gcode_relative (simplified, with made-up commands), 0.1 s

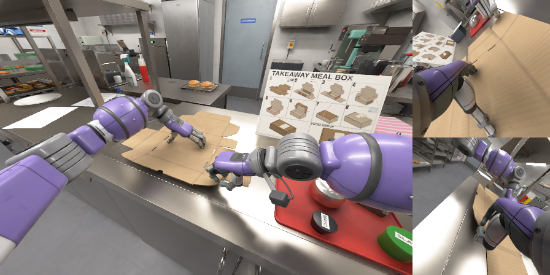R 443 35 927, 8 21 -97, 31 92 23, 0, tips 21 38 106, 18 58 108, 6 45 63, -10 43 56. L 620 206 899, 18 -2 -98, 2 100 -2, 96, tips 13 30 112, 19 -122 113, 3 -123 113, -13 -125 110. Base. Head 13 36. Camera 187 19 1272, 80 18 -58, 22 -98 0

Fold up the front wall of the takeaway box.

T1 G91 G1 X-4.4 Y-2.6 Z-6.1 A-2.2 B0.8 C-0.3 S14.7
T1 M100 (thumb) -1.1 -5.3 0.1
T1 M100 (index) -0.7 6.9 0.3
T1 M100 (middle) 0.0 0.0 2.6
T1 M100 (ring) 0.0 -1.1 3.1
T2 G91 G1 X0.6 Y0.2 Z0.5 A-0.1 B-0.2 C-0.2 S96.0
